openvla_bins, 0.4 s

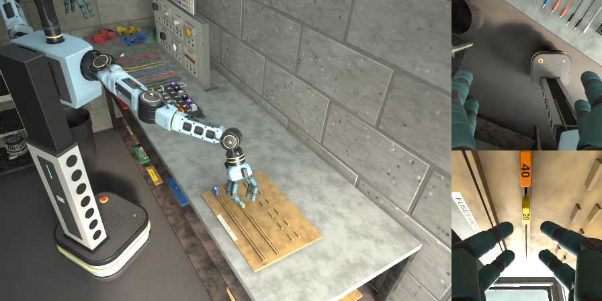R 67 170 1238, 21 94 25, 87 -30 39, 28, tips 18 -22 131, 19 22 131, -19 22 131, -19 -22 131. L -725 -681 1740, -1 78 63, 86 32 -39, 112, tips 19 66 131, 19 -66 131, -19 -66 131, -19 66 131. Base. Camera 1828, 1 -78 -63

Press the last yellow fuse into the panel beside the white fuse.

128 137 135 128 129 129 27 128 132 128 128 125 128 128 125 128 128 131 128 128 128 128 128 128 128 255 128 128 128 128 128 128 128 128 128 128 128 128 128 128 128
